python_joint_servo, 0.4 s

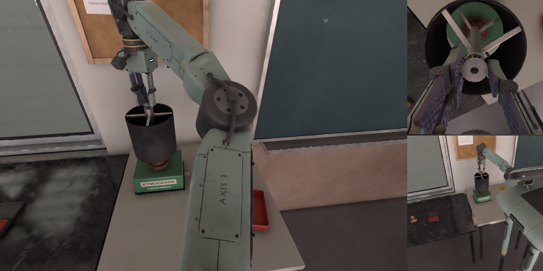R joints 33 113 -74 57 -78 116 -106, 813 -22 355, 0 0 -100, -69 -72 0, 29. Torso joints 609. Base. Camera 239 -26 615, 77 -24 -59, -30 -95 0
arm.servo_j([0.583, 1.975, -1.283, 0.999, -1.360, 2.021, -1.855])
arm.gripper.move(0.029)
torso.move(0.609)
base.move(0.000, 0.000, 0.000)

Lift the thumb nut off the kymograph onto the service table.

arm.servo_j([0.582, 2.025, -1.328, 0.963, -1.306, 2.014, -1.878])
arm.gripper.move(0.020)
